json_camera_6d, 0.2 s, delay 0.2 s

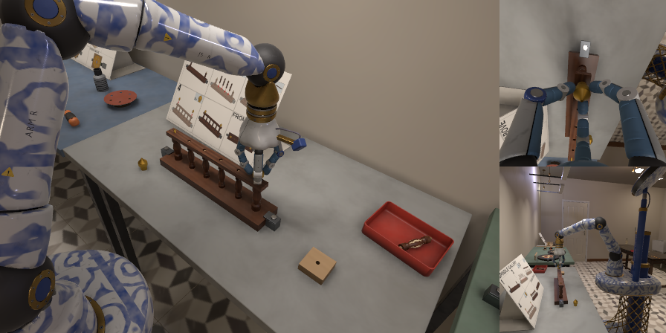R 18 13 724, -3 77 64, -89 27 -37, 25, tips 0 -21 146, 19 9 146, -17 10 146. Base. Camera 616, 3 -77 -64
{"arm": {"position": [0.018, 0.013, 0.724], "rotation": [0.452, 0.580, -0.678, -0.892, 0.266, -0.367], "gripper": 0.025, "thumb": [0.000, -0.021, 0.146], "index": [0.019, 0.009, 0.146], "middle": [-0.017, 0.010, 0.146]}, "base": [0.000, 0.000, 0.000]}

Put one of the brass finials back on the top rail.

{"arm": {"position": [0.017, 0.015, 0.724], "rotation": [0.670, 0.486, -0.561, -0.741, 0.403, -0.537], "gripper": 0.029, "thumb": [0.000, -0.022, 0.146], "index": [0.020, 0.010, 0.146], "middle": [-0.019, 0.012, 0.146]}, "base": [0.000, 0.000, 0.000]}
